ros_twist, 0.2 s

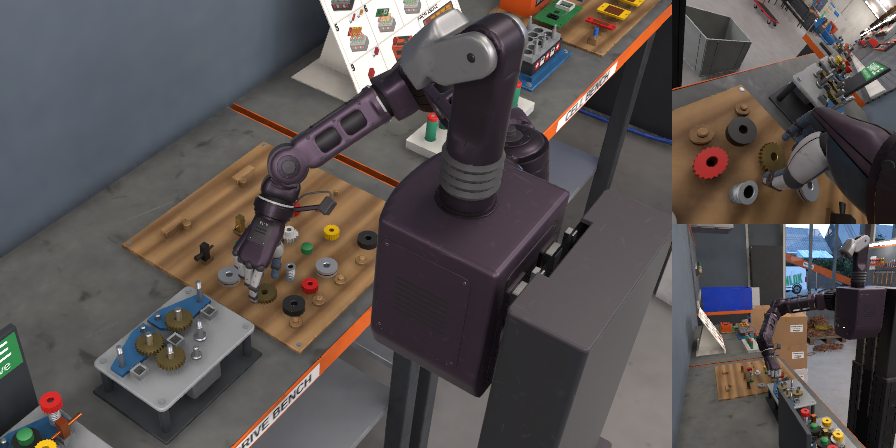R 414 -86 912, 0 0 -100, -13 99 0, 33, tips 13 8 105, 13 70 106, 5 37 62, -8 33 55, -18 32 50. Base. Camera -275 717 1990, 42 -61 -67, -81 -59 3

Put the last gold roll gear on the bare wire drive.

twist: {linear: {x: 0.002, y: 0.001, z: -0.042}, angular: {x: 0.00, y: 0.00, z: 0.00}}
gripper: {position: 0.033}
thumb: {thumb_x: 0.000, thumb_y: 0.000, thumb_z: 0.000}
index: {index_x: 0.000, index_y: 0.000, index_z: 0.000}
middle: {middle_x: 0.000, middle_y: 0.000, middle_z: 0.000}
ring: {ring_x: 0.000, ring_y: 0.000, ring_z: 0.000}
little: {little_x: 0.000, little_y: 0.000, little_z: 0.000}
cmd_vel: {linear: {x: 0.000, y: 0.000}, angular: {z: 0.00}}
